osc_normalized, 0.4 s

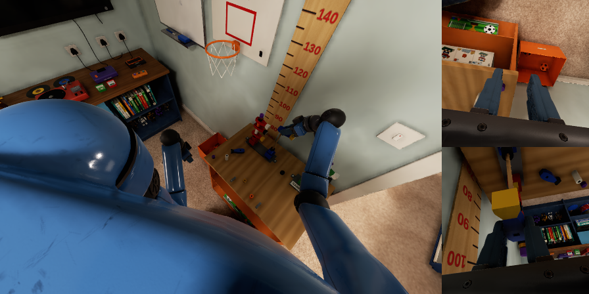R 656 -34 1002, 19 52 -83, -94 34 0, 27. L 344 369 873, 16 -7 -98, 37 93 0, 36. Base. Camera 91 32 1593, 47 25 -85, 47 -88 0

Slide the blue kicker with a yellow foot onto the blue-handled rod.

[-0.002, 0.006, -0.085, 0.000, 0.000, 0.000, 1.00, 0.000, 0.000, 0.000, 0.000, 0.000, 0.000, 0.24, 0.000, 0.000, 0.000]
